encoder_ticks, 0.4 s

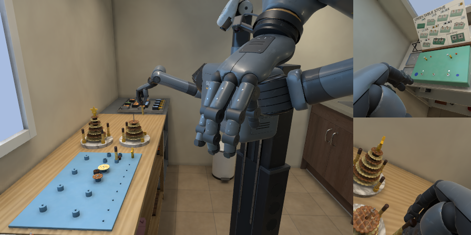R joints -47 40 58 123 50 -73 26, 223 -684 240, 4 -3 -100, 65 -76 5, 2, tips 17 37 124, 25 60 125, 6 51 124, -13 41 60. L joints 80 139 -62 114 -71 72 -160, 392 441 476, 0 0 -100, -94 -34 0, 96, tips 17 13 122, 29 -106 123, 6 -107 125, -18 -107 121. Torso joints 739. Base. Camera 599 706 596, -38 -87 -30, -92 40 1
1510,2500,2712,3447,2619,1216,2349,2,17,37,124,25,60,125,6,51,124,-13,41,60,2960,3633,1345,3342,1236,2864,227,96,17,13,122,29,-106,123,6,-107,125,-18,-107,121,739,0,0,2048

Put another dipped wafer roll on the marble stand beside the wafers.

1559,2420,2590,3384,2451,1290,2404,0,18,42,122,25,56,124,6,52,124,-13,41,60,2960,3634,1345,3343,1236,2863,227,96,17,13,122,29,-106,123,6,-107,125,-18,-107,121,740,0,0,2048
